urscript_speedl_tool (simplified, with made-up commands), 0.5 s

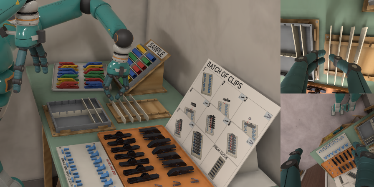R -274 432 1076, 0 100 0, 22 0 98, 126, tips 0 -75 146, 12 74 147, -12 74 147. L -66 682 1543, -12 99 -4, 94 12 33, 8, tips 0 13 145, 12 -12 146, -12 -12 146. Base. Camera 1545, 2 40 92, 100 -5 0

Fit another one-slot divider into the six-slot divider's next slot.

right: speedl(in_tool([0.000, 0.000, 0.000, 0.00, 0.00, 0.00]), a=5)
right: rq_move(0)
right: set_thumb([0.000, 0.000, 0.000])
right: set_index([0.000, 0.000, 0.000])
right: set_middle([0.000, 0.000, 0.000])
left: speedl(in_tool([0.000, 0.167, -0.005, -0.03, -0.01, 0.00]), a=5)
left: rq_move(239)
left: set_thumb([0.000, 0.000, 0.000])
left: set_index([0.000, 0.000, 0.000])
left: set_middle([0.000, 0.000, 0.000])
set_base([0.000, 0.000, 0.000])
